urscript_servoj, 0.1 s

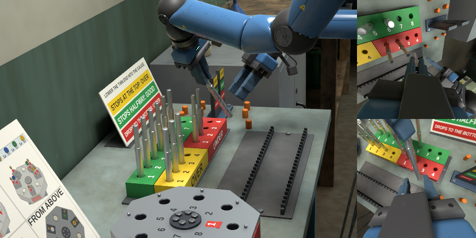R joints 7 -24 115 28 -58 -43, 415 -164 143, 59 33 -74, 47 -88 -2, 38. L joints -27 27 73 28 -97 4, 498 -116 201, -19 -43 -88, -41 -78 47, 12. Torso joints 827. Base. Camera 219 1328 681, 22 -90 -37, -98 -21 -8
servoj([0.1183, -0.4179, 2.0070, 0.4948, -1.0109, -0.7450]) # right
rq_move(152) # right
servoj([-0.4768, 0.4707, 1.2781, 0.4876, -1.6980, 0.0744]) # left
rq_move(224) # left
set_torso([0.827])
set_base([0.000, 0.000, 0.0000])

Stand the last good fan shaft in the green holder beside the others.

servoj([0.1754, -0.4053, 1.9923, 0.4138, -1.0293, -0.6075]) # right
servoj([-0.5668, 0.5514, 1.1835, 0.3410, -1.5996, 0.0842]) # left
rq_move(234) # left
set_base([0.000, 0.000, 0.0001])
